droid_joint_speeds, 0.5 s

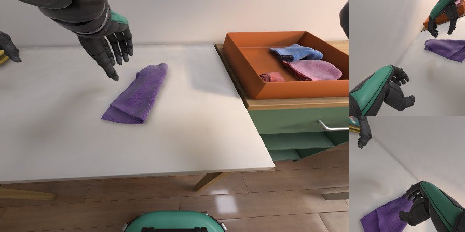R joints 131 8 -85 102 65 -87 82, 510 140 920, 15 2 -99, 96 23 15, 36, tips 15 21 124, 21 72 125, 4 72 125, -13 73 121, -28 75 109. L joints 15 80 37 106 103 -79 -18, 516 404 927, 12 -9 -99, -84 52 -15, 40, tips 15 -20 124, 21 -74 125, 4 -74 125, -13 -75 122, -28 -77 109. Torso joints 81. Base. Head 0 32. Camera 245 0 1086, 59 0 -80, 0 -100 0

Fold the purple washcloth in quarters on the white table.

[-0.15, 0.38, 0.15, 0.08, 0.18, 0.40, -0.80, 0.63, 0.000, 0.000, 0.000, 0.000, 0.000, 0.000, 0.000, 0.000, 0.000, 0.000, 0.000, 0.000, 0.000, 0.000, 0.000, 0.00, 0.00, 0.00, 0.00, 0.00, 0.00, 0.00, 0.58, 0.000, 0.000, 0.000, 0.000, 0.000, 0.000, 0.000, 0.000, 0.000, 0.000, 0.000, 0.000, 0.000, 0.000, 0.000, 0.000, 0.000, 0.000, 0.000, 0.00, 0.00]
